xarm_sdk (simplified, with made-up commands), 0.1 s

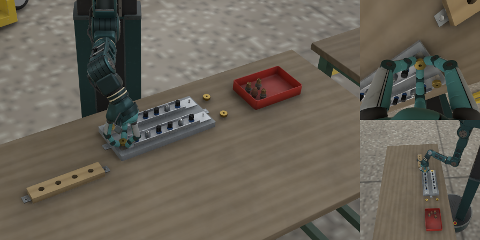R 409 46 42, -1 0 -100, -61 -79 1, 19, tips 0 -17 152, 15 9 152, -16 9 152. Base. Camera 1784 60 1229, -77 9 -63, 8 100 4
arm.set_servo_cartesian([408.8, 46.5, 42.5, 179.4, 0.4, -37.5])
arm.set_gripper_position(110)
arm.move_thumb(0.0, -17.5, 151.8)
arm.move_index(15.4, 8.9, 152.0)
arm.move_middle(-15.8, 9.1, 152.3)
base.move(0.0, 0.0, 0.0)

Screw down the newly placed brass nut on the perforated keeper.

arm.set_servo_cartesian([408.1, 46.0, 43.4, 179.9, -0.1, -64.9])
arm.set_gripper_position(22)
arm.move_thumb(0.0, -7.5, 146.8)
arm.move_index(2.4, 1.9, 145.0)
arm.move_middle(-1.8, 1.1, 145.3)
